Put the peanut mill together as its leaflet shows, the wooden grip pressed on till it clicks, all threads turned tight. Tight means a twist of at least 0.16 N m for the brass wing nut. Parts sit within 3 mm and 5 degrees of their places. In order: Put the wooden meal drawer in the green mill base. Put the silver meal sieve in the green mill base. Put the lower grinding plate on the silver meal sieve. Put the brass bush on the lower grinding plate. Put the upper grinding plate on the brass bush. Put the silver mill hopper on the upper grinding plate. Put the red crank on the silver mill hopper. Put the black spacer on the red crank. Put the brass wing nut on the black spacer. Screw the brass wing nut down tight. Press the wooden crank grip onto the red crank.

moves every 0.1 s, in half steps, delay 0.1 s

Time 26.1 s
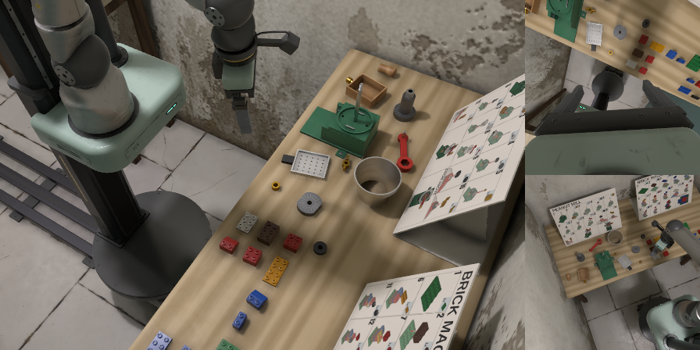C554 R489667413507600507496507400110e410576448

hold
R502500501
R514504505500498497500
R532508515501496493500
R550514526503494487500
R570518537502492481500
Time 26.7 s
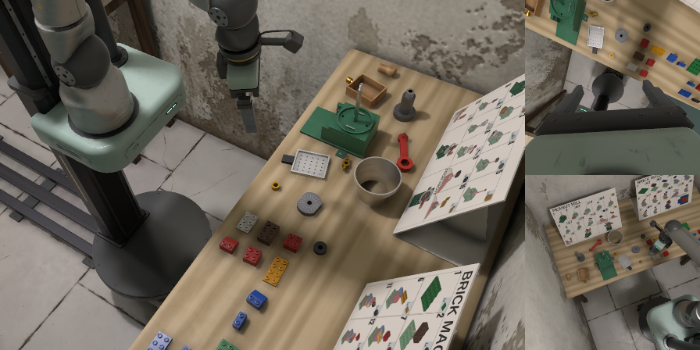C554 R493668415510599507498507400110e411577448

R586522549503490477500
R601524563505490474500
R611526576505490471500
R617528591505492468500e555512505
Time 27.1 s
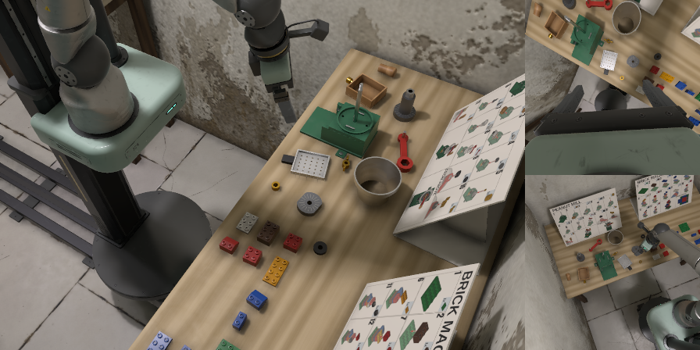C554 R511672426525596511506510401110e419578446

R618528602504494465500e560516511
R617530611504496462500e563518513
R610532616505500464500e568522517
R601536624503502467500e570528524
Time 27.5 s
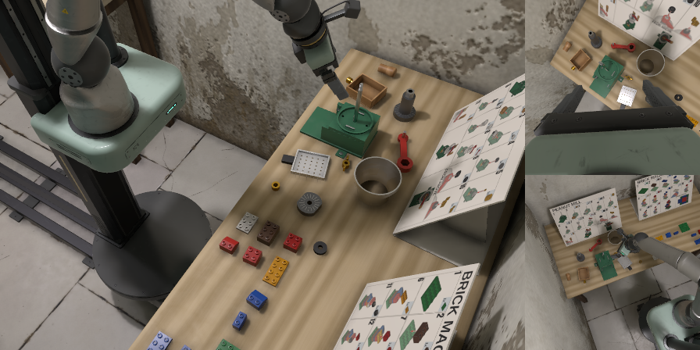C554 R537679448548586516514510401110e433581448

R588540624502506468500e568532533
R576540620502514468500
R568542611501522473500e570540547
R561544601504530478500e572548551
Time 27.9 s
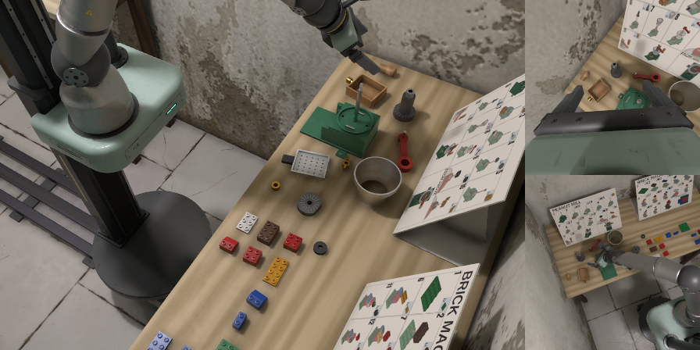C554 R557688475568572514511509401110e448588456

R552550586506540482500e570556554
R537554569507544488500e561560558
R516562558506546495500e552560560
R496568548503546500500e545560560
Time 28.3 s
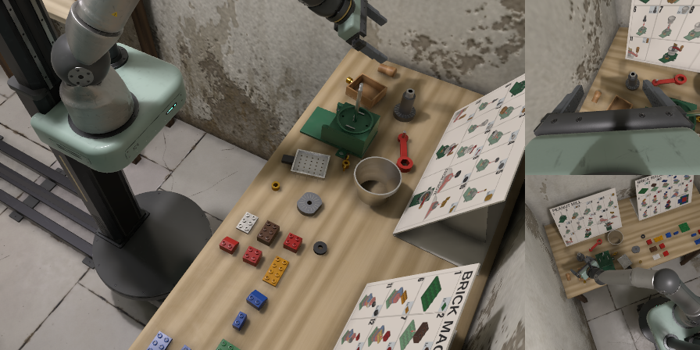C554 R569699494578563496484513402110e463600468

R478572541499542504500
R463572535498540509500
R453570532496536512500
R448564528495530514500
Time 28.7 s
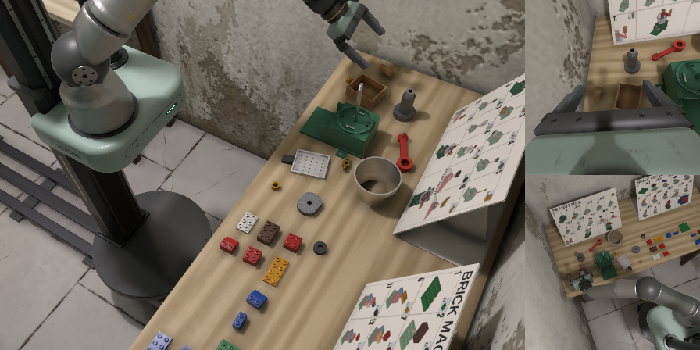C554 R565714503570565471453512413110e471613481

R449554524495526514500e510540543
R454544520494520511500e503532538
R462534516495514509500e505526526
R473522509497510508500e503516515
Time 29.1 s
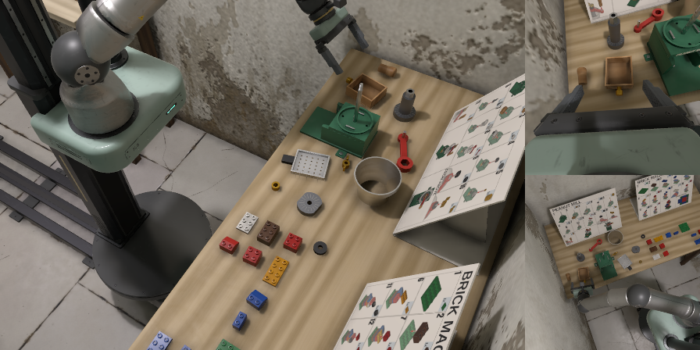C554 R554727509556570455435503424110e474622490

R486512505
hold
R500500500500502500500
hold
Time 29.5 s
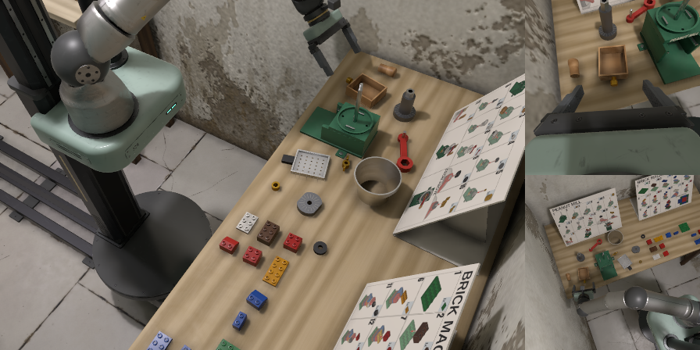C554 R550730510552571452432500427110e474625493

hold
R505512494500500500460
R511528486500500500460
R516542479500500500460
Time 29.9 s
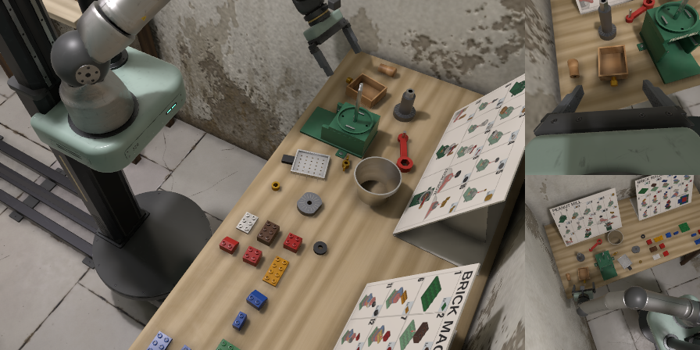C554 R550731510551571451431500428103e475626493

R519548479500500500469
R516540482
R510526487
R506514492
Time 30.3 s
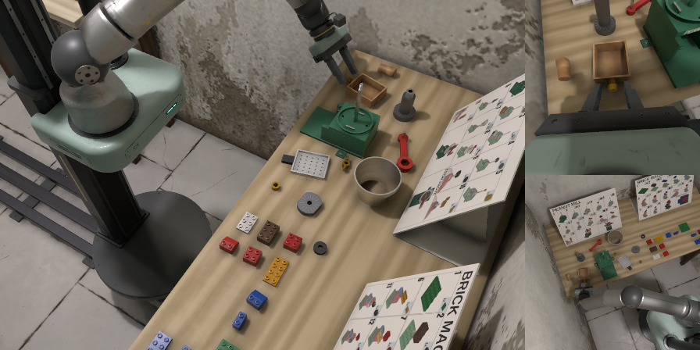C554 R554740505551571451431500428041e479632493

R505510496
hold
hold
hold
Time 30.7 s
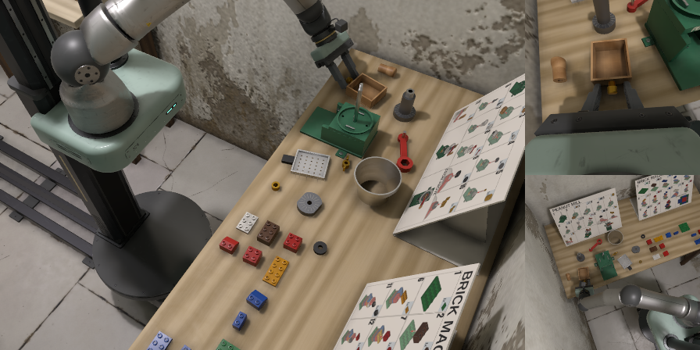C554 R555743504551571451431500428041e480634493

R500500500500500500460
hold
hold
hold
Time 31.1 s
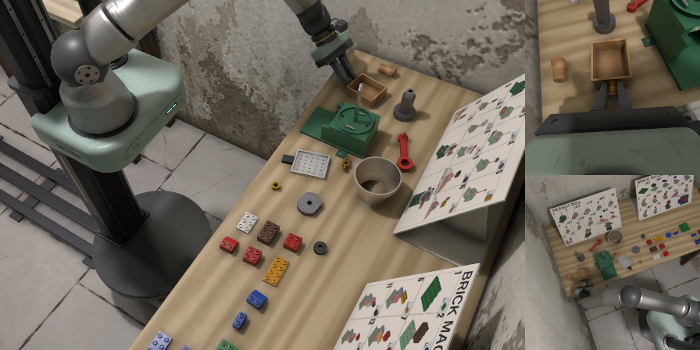C554 R555743504551571451431500428017e480634493

R499490502
R496472502
R478460508500498500500
R451458520500496500500
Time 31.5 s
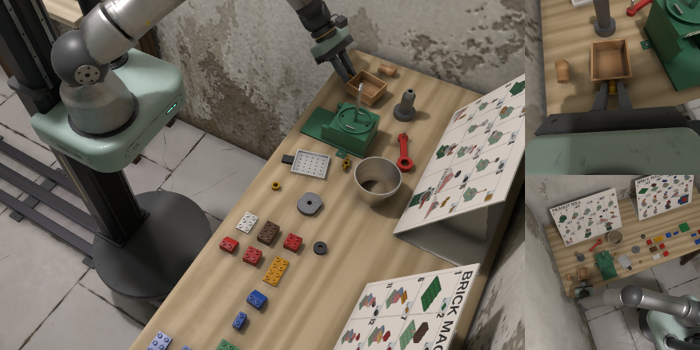C554 R554739505551571451431500428017e479632492

R428464520500492500500
R411480507500490500500
R404498486500490500500
R406512470499490502500
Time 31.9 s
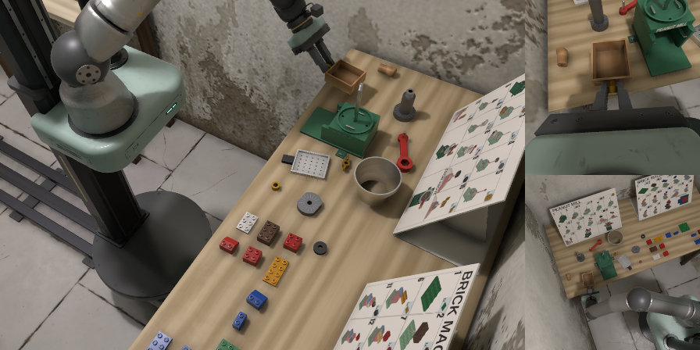C554 R537733507555571455436501423017e471620493

R414518454499490502500
R421520441500490500500
R432518432500490500500
R450512424499492502500
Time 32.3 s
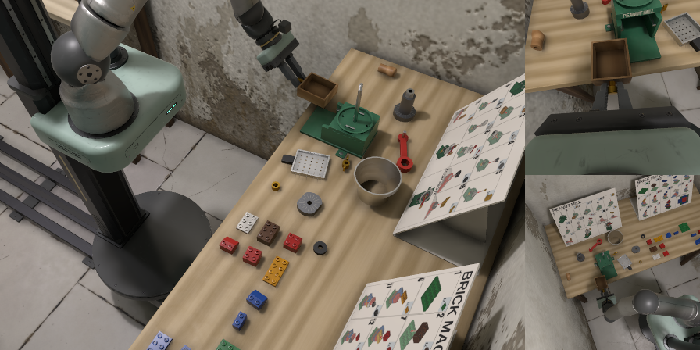C554 R518736496558571460443501418017e465612492

R467508431499494502500
R481504450500494500500
R493502469
R498500483
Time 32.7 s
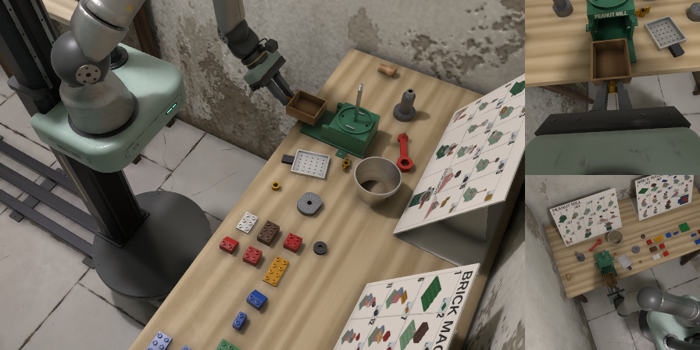C554 R512738483560571463447500415017e464608487

R499500492498500499500
hold
hold
hold
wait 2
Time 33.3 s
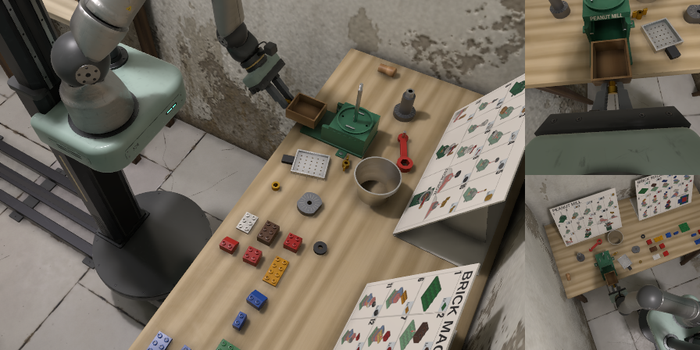C554 R511738481560571463447500415017e465608487

R509508495502500501500
R519514489504500501500
R528512484
R534504479
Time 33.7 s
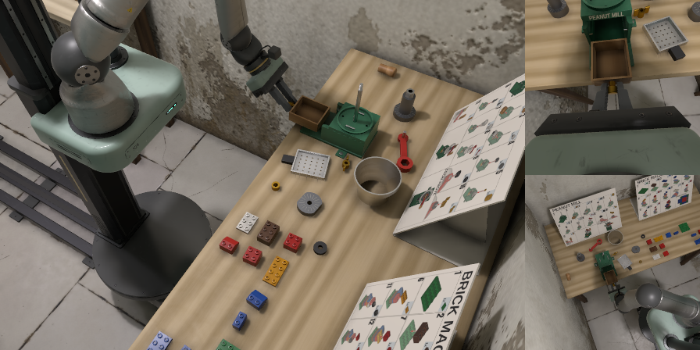C554 R514740480560572464447501415017e466609485

R541502473500498500500
R549500470e511504483
R553498468500500500500
R554498466
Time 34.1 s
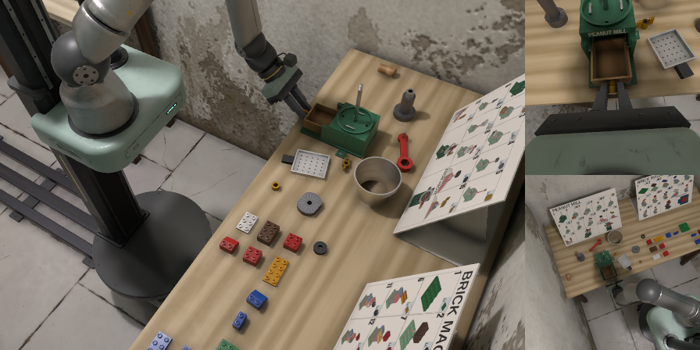C554 R524741474560572465448501415017e469611482

R554500466
R552500469
R542498475
R530498480
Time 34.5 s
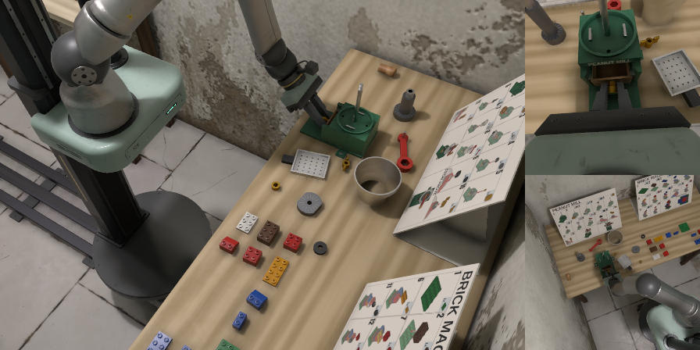C554 R536741466560572464448501415017e473613477

R519498489
R509500495
hold
R501500498
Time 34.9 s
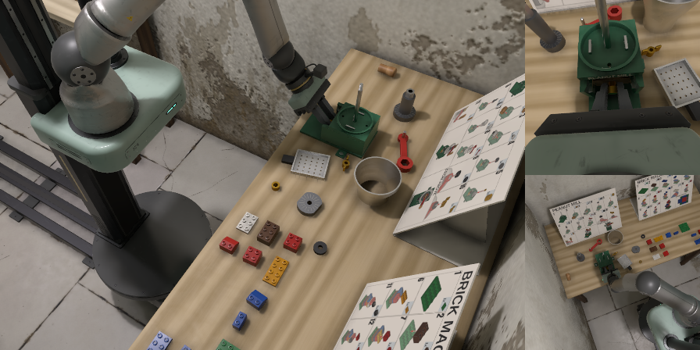C554 R539740464560572465448501415017e474614475

hold
hold
hold
R501500498500500500512
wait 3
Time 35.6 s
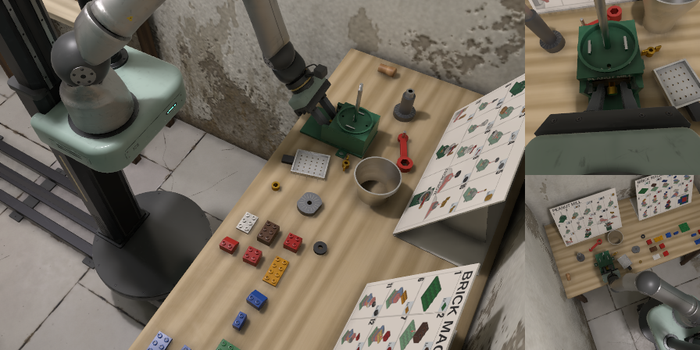C554 R540740464560572465448501415029e474614475

R494494505
R480484510
R465466503502496504500
R451450488505490509500
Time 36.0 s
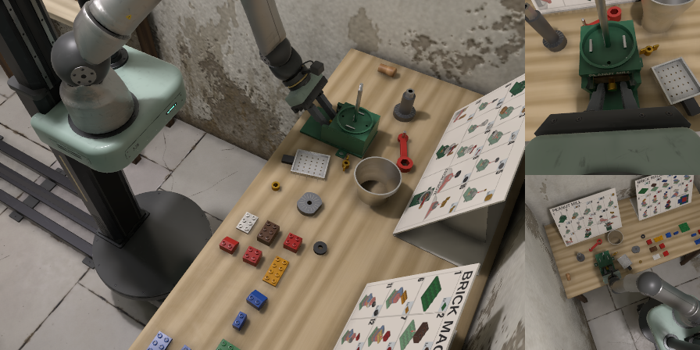C554 R537738465560572465448501414029e473612475

R443444466506486512507
R438452447506484515500
R435464434508484516507
R429476432505484516500
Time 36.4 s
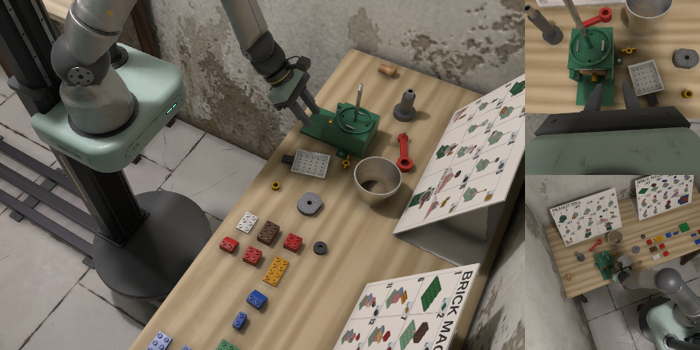C554 R524727456556579475458501409042e460597465

R425490440505484516500e454466422
R424506451506484515500e468480414
R439518461504488511500e485496428
R466524479501492508500e504508450
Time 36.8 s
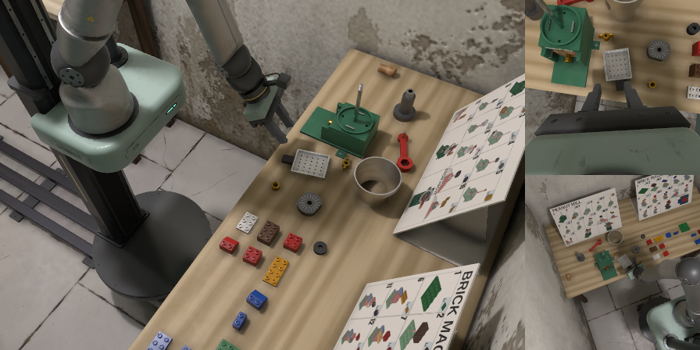C554 R507726444549586485469500405042e450590448

R487522490501496506503e512512471
R498514496e513510487
R503506500e508506496
Re506502499
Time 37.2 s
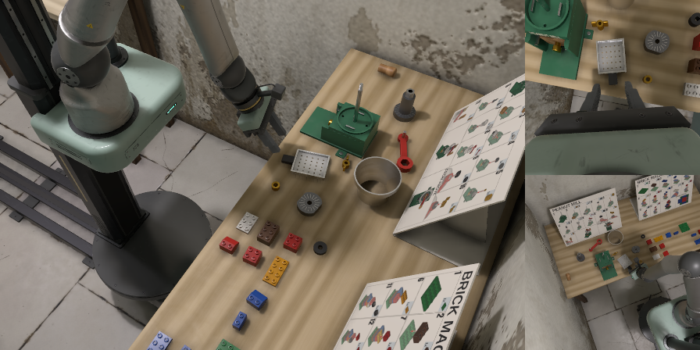C554 R504729442546588486472500404045e452591440

R501502498
hold
hold
hold
R504514498
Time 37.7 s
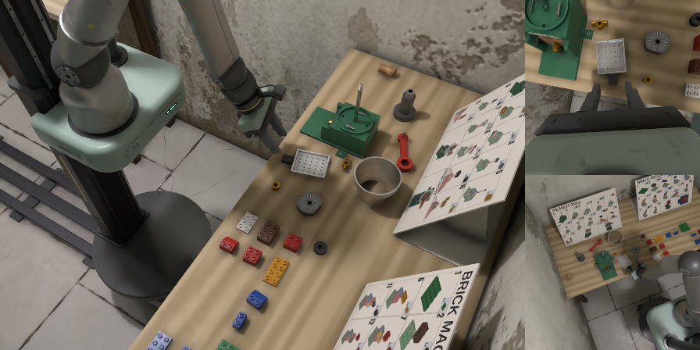C554 R505730441546588486472500404045e453592440

R510530497e529528469
R516546495
R518552493
R515542497500498500500
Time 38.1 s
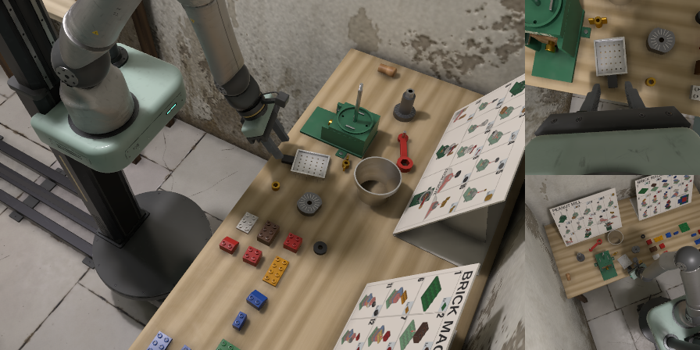C554 R507736441546588486471500404045e459598435

R508528496
R504516498
R503510500
R502504501e504506488
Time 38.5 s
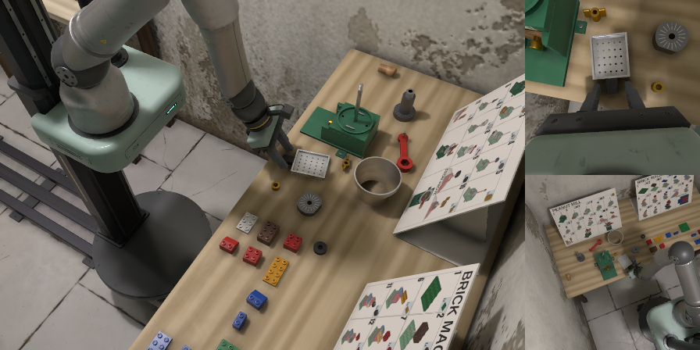C554 R509743440546588487472500404045e465604431

Re500504490
hold
R500500500
R500500500500500500460
